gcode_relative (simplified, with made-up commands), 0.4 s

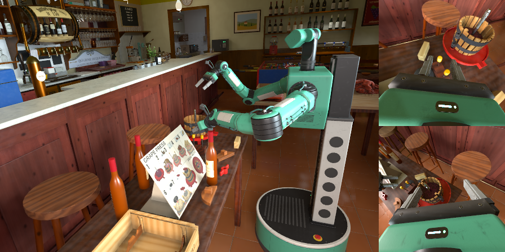R 703 -79 341, 57 58 -59, 71 -71 -1, 110. L 609 273 166, 71 -44 -55, -53 -85 0, 46. Base. Camera 158 1475 665, 36 -87 -35, -93 -36 -6

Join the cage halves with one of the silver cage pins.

T1 G91 G1 X4.5 Y6.1 Z-2.0
T2 G91 G1 X1.5 Y1.8 Z-5.3 A-0.1 B-0.4 C1.7 S45.9
